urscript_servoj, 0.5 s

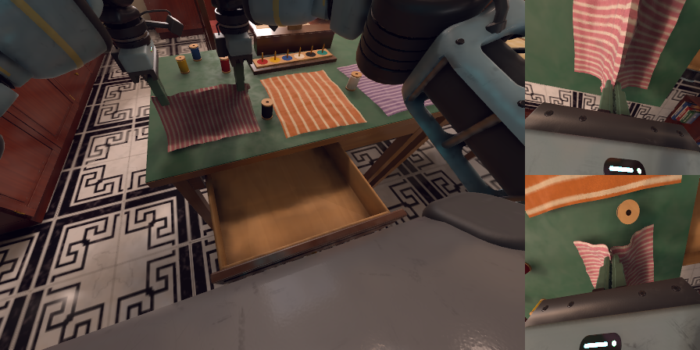R joints 142 5 -108 42 -68 90 -55, 684 -99 868, 0 1 -100, -100 0 0, 2. L joints 133 7 -83 45 88 -100 -52, 680 98 867, 0 0 -100, -100 -1 0, 2. Torso joints 246. Base. Camera 229 -21 1132, 52 -16 -84, -30 -96 0
servoj([2.4754, 0.0880, -1.8788, 0.7359, -1.1821, 1.5757, -0.9580]) # right
rq_move(250) # right
servoj([2.3186, 0.1184, -1.4409, 0.7791, 1.5433, -1.7442, -0.8993]) # left
rq_move(250) # left
set_torso([0.246])
set_base([0.000, 0.000, 0.0000])

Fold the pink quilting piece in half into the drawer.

servoj([2.5770, 0.1223, -1.8390, 0.8055, -1.1500, 1.6664, -0.9207]) # right
rq_move(252) # right
servoj([2.4210, 0.1504, -1.4401, 0.8546, 1.6207, -1.8265, -0.8406]) # left
rq_move(253) # left
set_torso([0.244])
